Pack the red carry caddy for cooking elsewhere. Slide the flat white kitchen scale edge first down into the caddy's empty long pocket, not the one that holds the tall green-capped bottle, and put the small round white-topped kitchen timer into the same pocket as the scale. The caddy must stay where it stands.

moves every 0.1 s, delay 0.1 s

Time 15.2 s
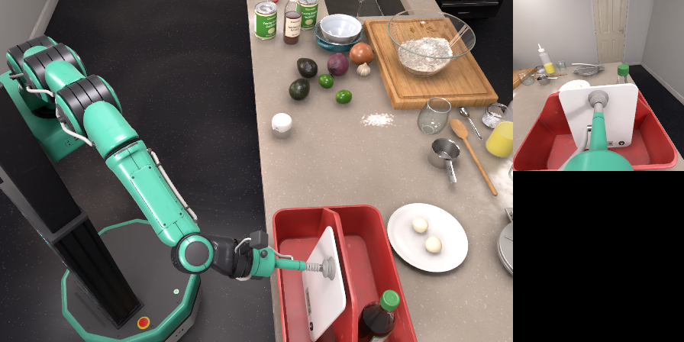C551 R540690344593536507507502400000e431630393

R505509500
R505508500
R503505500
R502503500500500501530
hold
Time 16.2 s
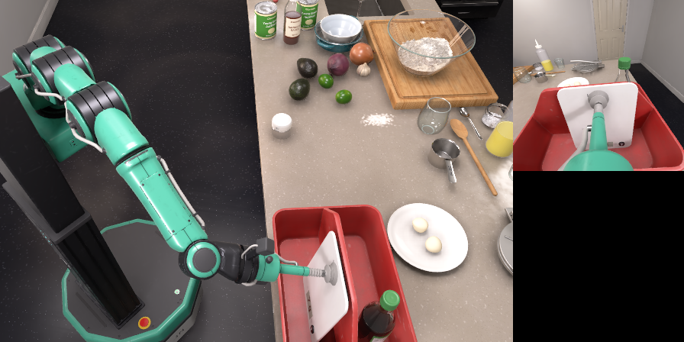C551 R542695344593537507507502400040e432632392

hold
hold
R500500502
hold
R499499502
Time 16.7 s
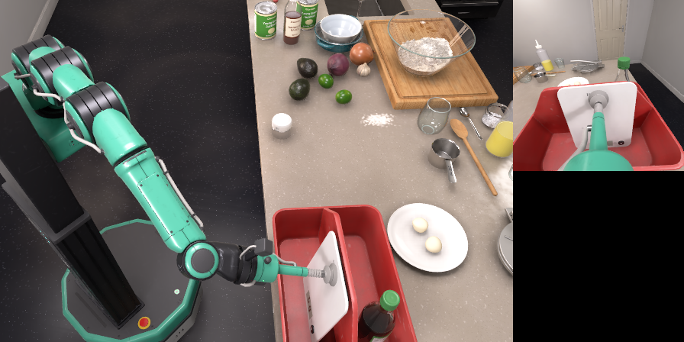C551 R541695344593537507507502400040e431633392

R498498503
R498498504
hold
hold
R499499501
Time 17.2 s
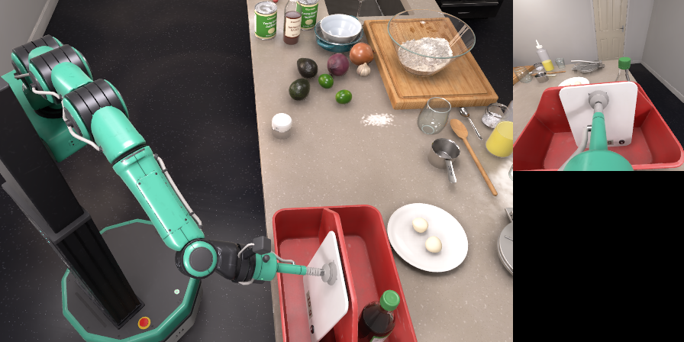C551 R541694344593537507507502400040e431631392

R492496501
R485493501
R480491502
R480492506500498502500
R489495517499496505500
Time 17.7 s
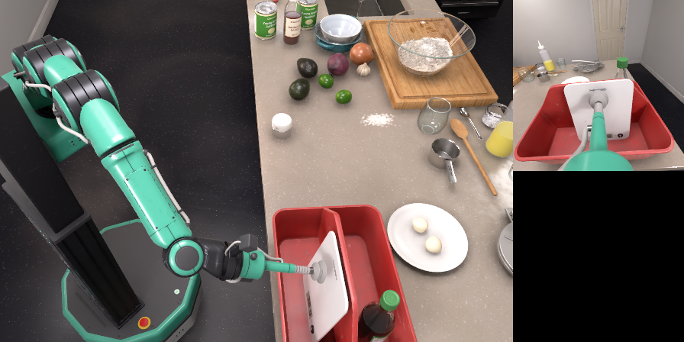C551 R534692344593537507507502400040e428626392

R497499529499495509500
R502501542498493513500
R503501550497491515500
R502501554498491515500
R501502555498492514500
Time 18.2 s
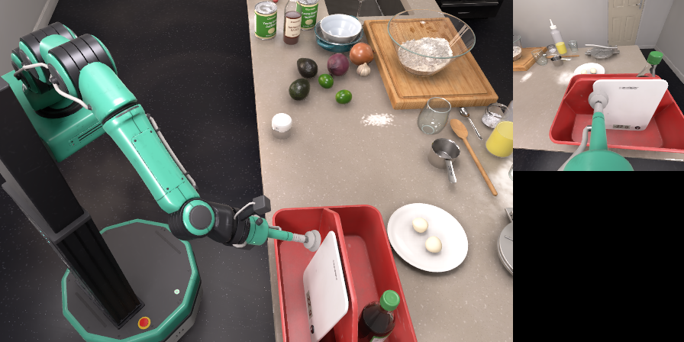C551 R533692364582555516519501402040e429614400

R501503555497492514500
R501503555497492514500
R500503554497492513500
R499504554497493512500
R499504554497493511500
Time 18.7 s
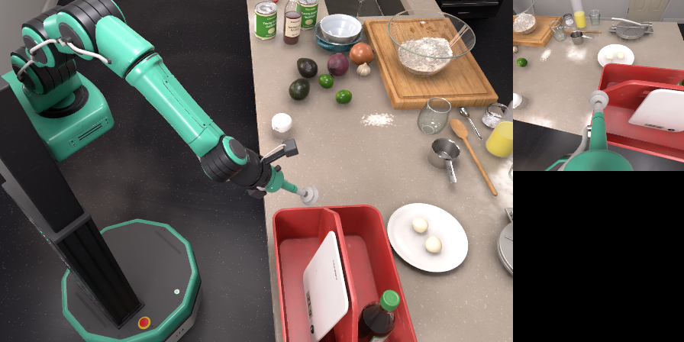C551 R533694393563574523532501405040e433603414

R499504554497493511500
R497504554497494510500
R497504553496494510500
R496505553496494510500
R495506553496494510500
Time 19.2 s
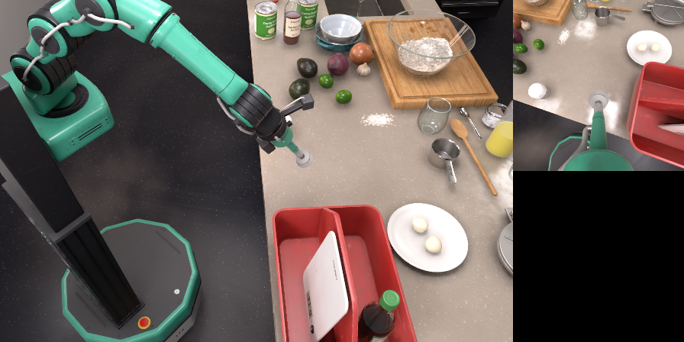C551 R532696422545586523543502410040e436598428

R494506553496494509500
R494506553496494508500
R493507553496494508500
R493507552495495508500
R492509551495495508500
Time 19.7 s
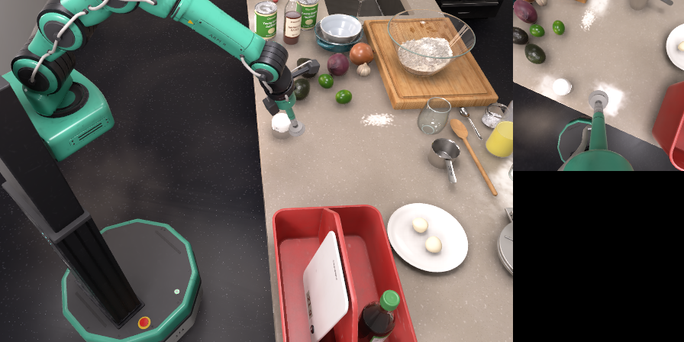C551 R529700451528594519552502415040e440598443

R492512550495495508500
R490519548494495508500
R490524545493496508500
R491530538492496507500
R493533530493496506500
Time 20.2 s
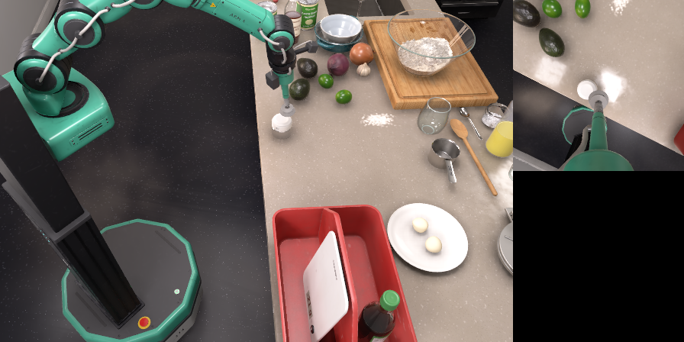C551 R524711478512599509559500419040e446605458

R494529520495497505500
R496520511496498503500
R497509504
R499502500
hold
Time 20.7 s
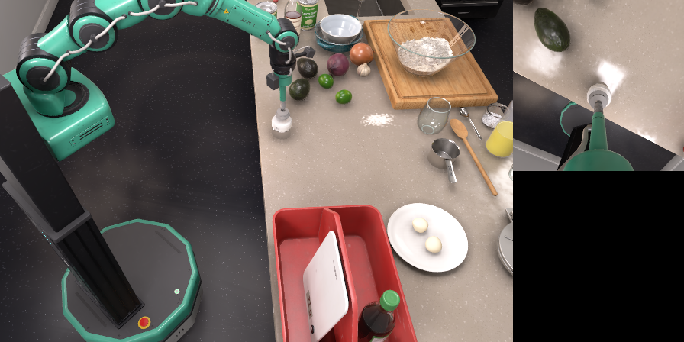C551 R522722486505600501562497422040e451616467

hold
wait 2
R499499499
R499499498
R499499498
hold
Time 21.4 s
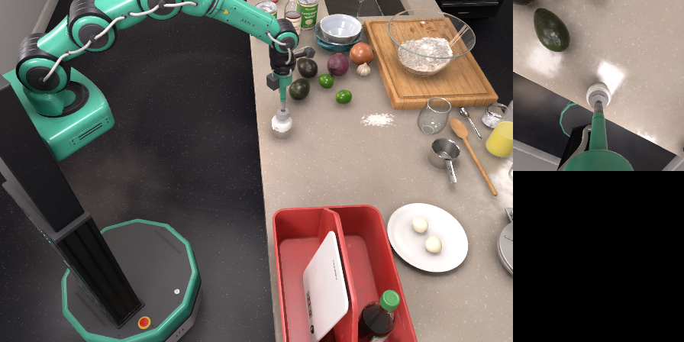C551 R523722485505600501562498422040e451616467

hold
R498504498500500500460
R497509497
R497512498
R499511499
hold
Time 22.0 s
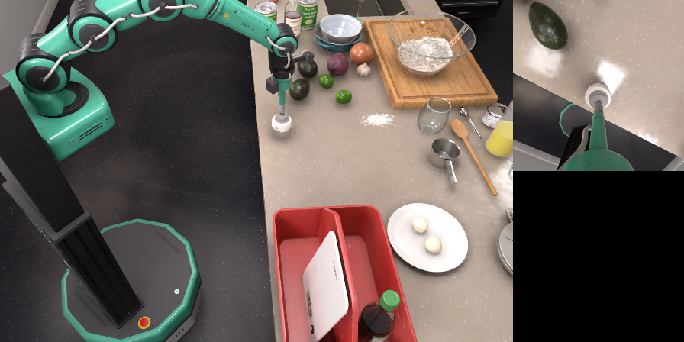C551 R522725485505600501562498422000e451618467

hold
R501500500
R502493500
R503482500
R502474500500500499500
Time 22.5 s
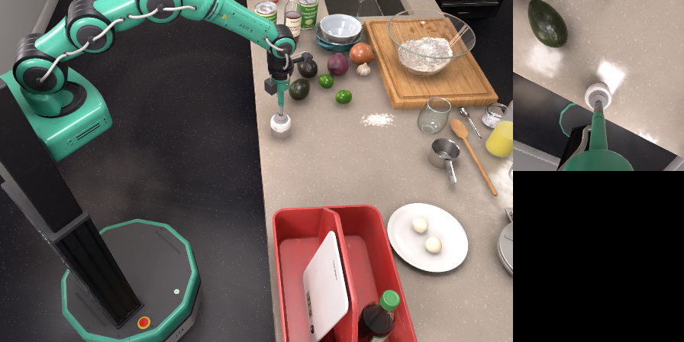C551 R521725484505600501562498422000e451618467

R501477500
R502483501
R503491501500500500500
hold
hold
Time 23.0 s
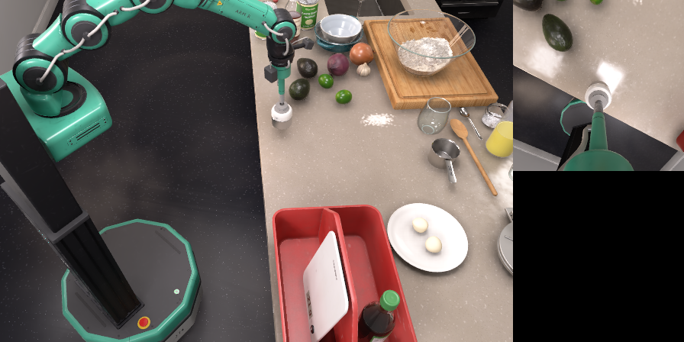C551 R521714484506600501562497422000e449612466

hold
hold
hold
R502501500
R504502501
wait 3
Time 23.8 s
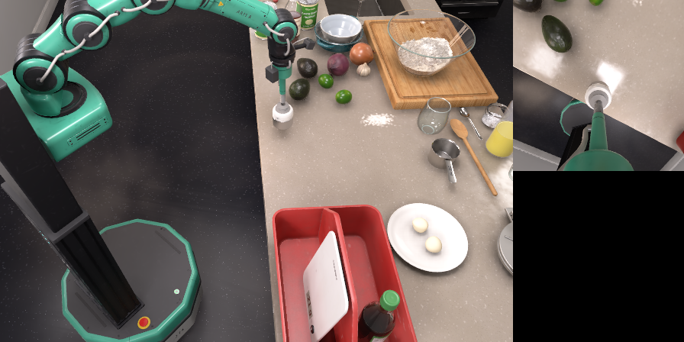C551 R522715485506600501562497422000e449613466

R501499499
R502492496500500499500
R502483491501500498500
R502472484501500497500
R502464478500500497500
R502460472500500496500
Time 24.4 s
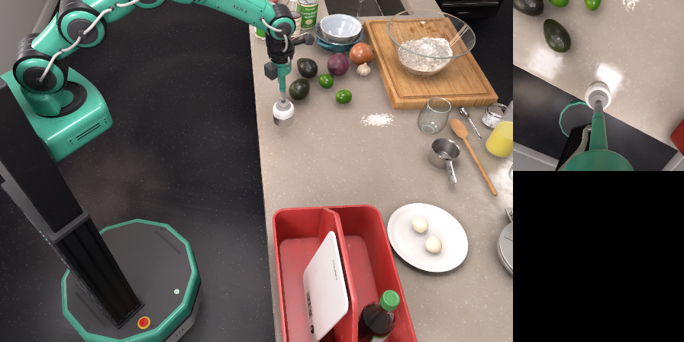C551 R522708481510599502562496422000e446607464

R502462467499500496500
R503469460499500497500
R504477455499500498500
R505485451498500498500
R505491449498500498500
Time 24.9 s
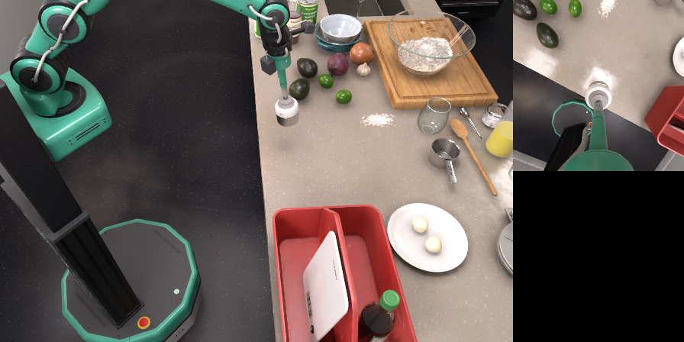C551 R523689461517599502562491422000e438596454

R505496448498500499500
R505499447497500499500
R506500447497501499500
R505500447498501498500
R505501447498500498500
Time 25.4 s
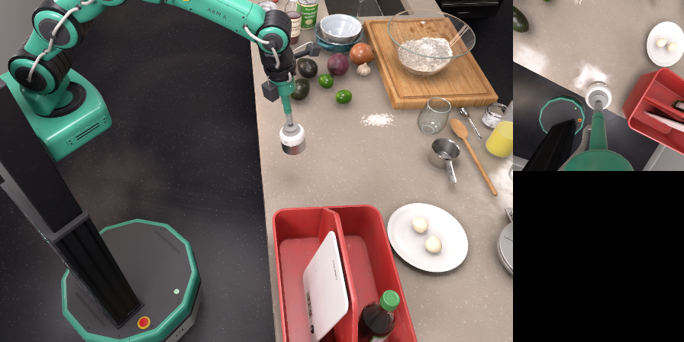C551 R525687432519598498561486422000e438596443

R504502447497500498500
R504502448497500498500
R505501448497500498500
R506501447497501498500
R507502448497501497500
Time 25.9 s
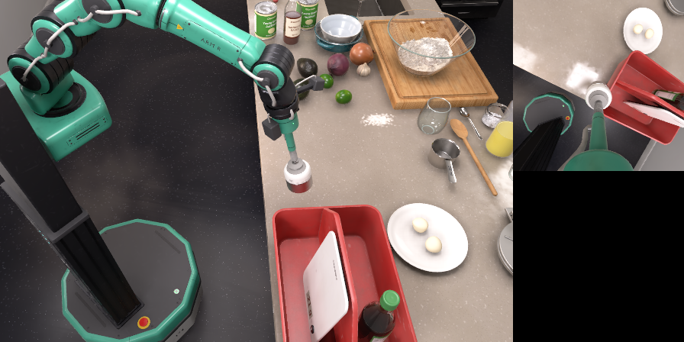C551 R526687403523597494560481423000e439600431

R508502452497500496500
R509503459497500496500
R508510472
R506519485
R505529493500500502500
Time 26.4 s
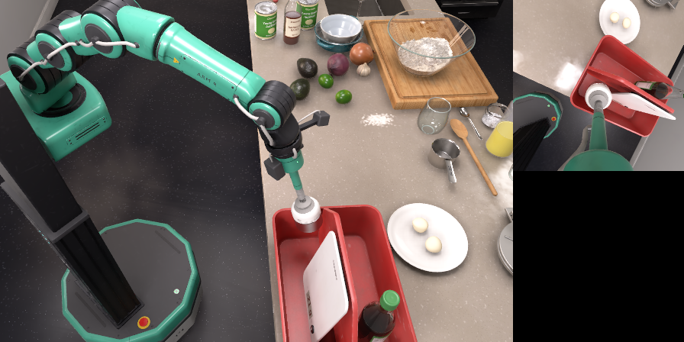C551 R529689380528595490559474423000e442609420

R503536498501500503500
R502539500502500504500
R503538500502500503500
R502538500501500503500
R501536500501500502500
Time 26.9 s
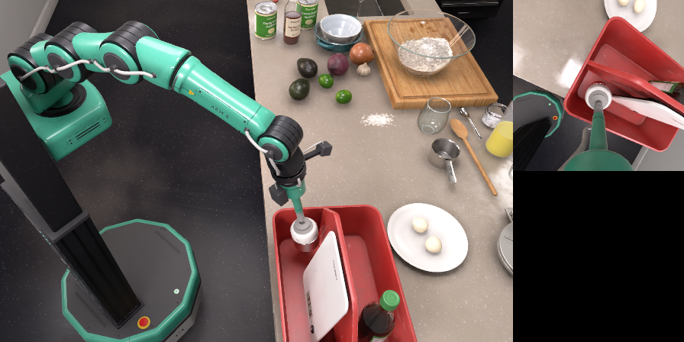C551 R530708378523597492560480423000e447621417

R502528500501500502500
R502520499
R502514500
R502510500
R502506500501500501500
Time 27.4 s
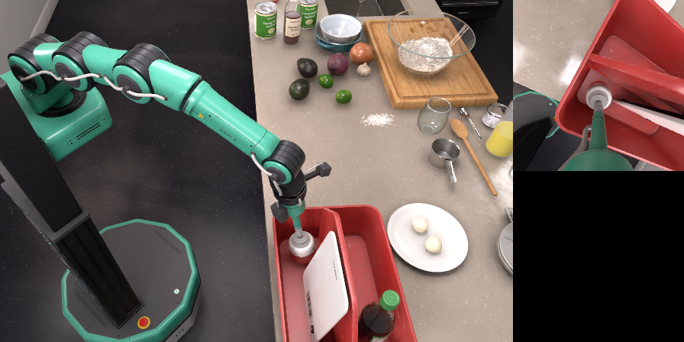C551 R530722378520598493561482422000e450631416

R502502500501500501530
hold
hold
hold
hold
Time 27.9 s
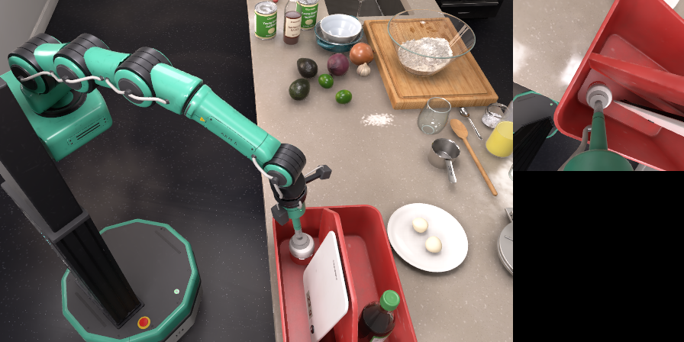C551 R530724378519598494561483422040e450632415

R498498501
hold
hold
hold
hold
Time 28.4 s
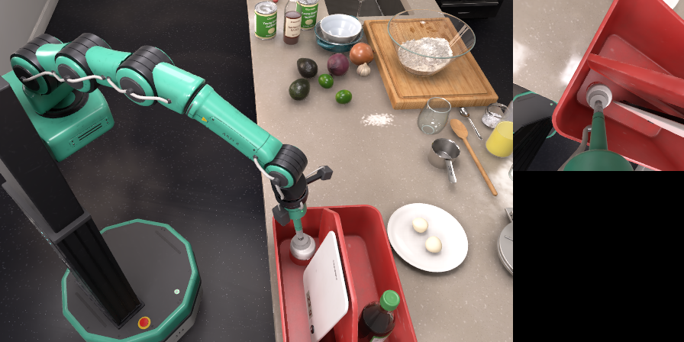C551 R530724378519598494561483422040e450631416

hold
R498498501
R497498501
hold
R498499501
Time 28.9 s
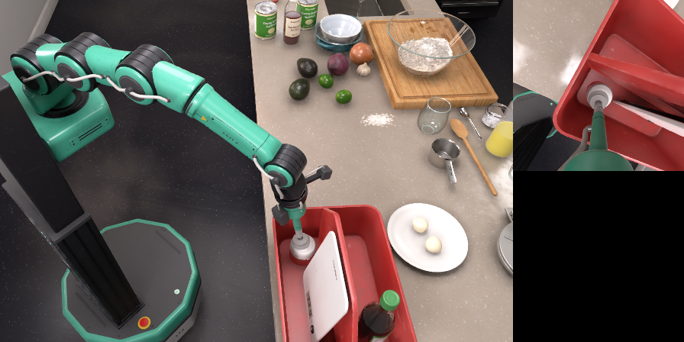C551 R530724378519598494561484422040e450630416

R499499501
hold
R500497501
R500490501499500499500
R499481501
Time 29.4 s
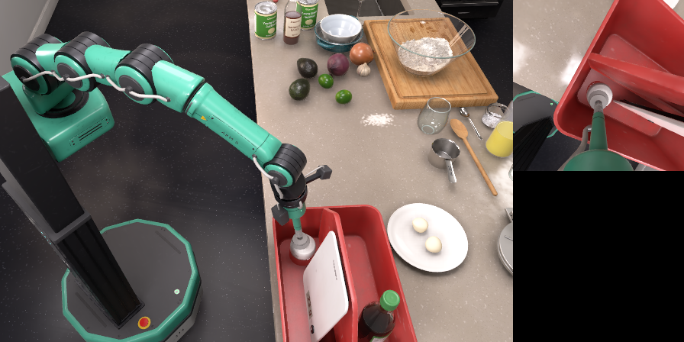C551 R530723378519598494561483422040e449630416

R499469501499500498500
R499459500498500497500
R500452500498500496500
R499449501498500496500
R496448502498500496500
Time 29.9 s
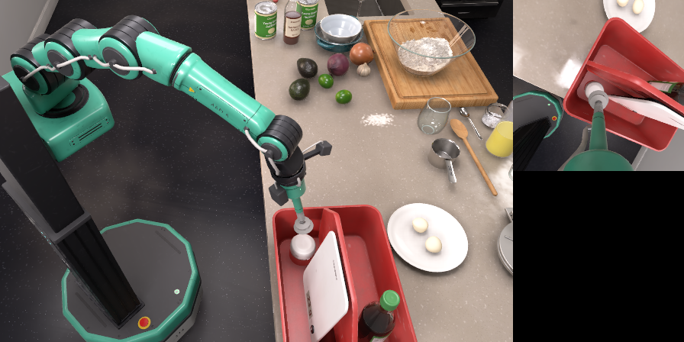C551 R530703378525596491559477423040e445617418

R491449503498500496500
R482453506498500498500
R473458508498500500500
R467464510498500501500
R467470510
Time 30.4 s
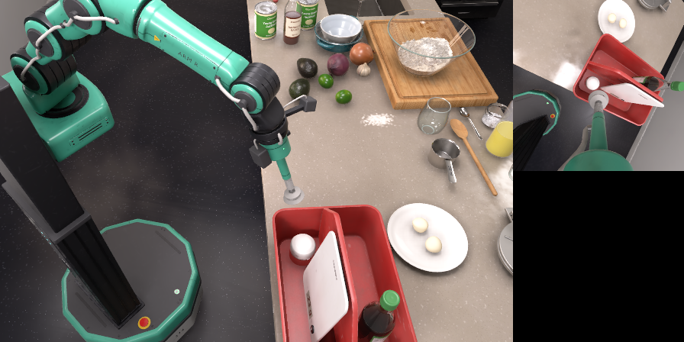C551 R521678381530595487558471424040e433597424

R474478508499500501500
R484485505
R493493502
R498498501
hold
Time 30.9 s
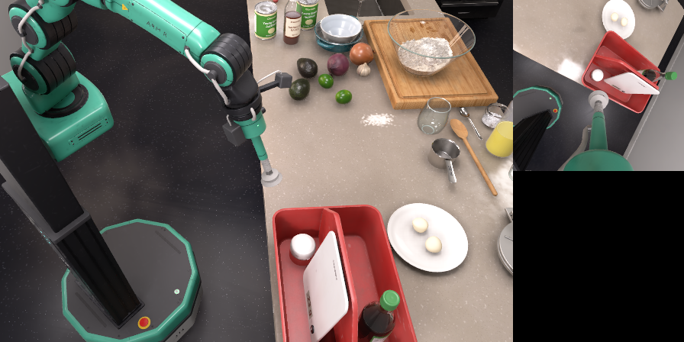C551 R511669383529594485558470424040e422587429

hold
hold
hold
hold
hold
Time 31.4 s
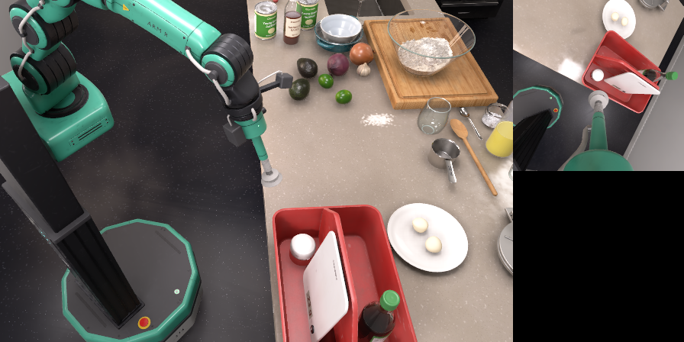C551 R511669383529595485558471424040e422587429

hold
hold
hold
hold
hold
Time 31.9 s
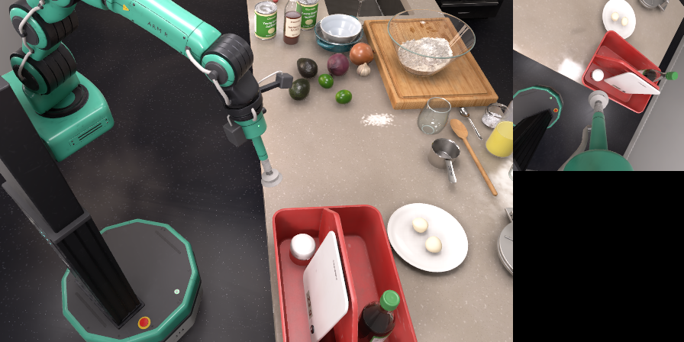C551 R511669383529595485558471424040e422587429

done
